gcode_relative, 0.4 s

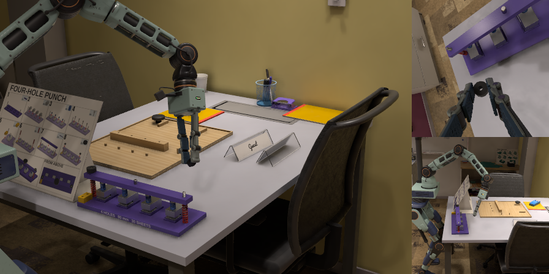R 458 -377 145, -33 -33 -88, 4 93 -37, 25. Base. Camera -712 -1403 762, 72 60 -34, 63 -78 -2

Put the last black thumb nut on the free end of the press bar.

G91 G1 X-76.4 Y-50.9 Z7.0 A12.5 B18.9 C25.1 S17.4
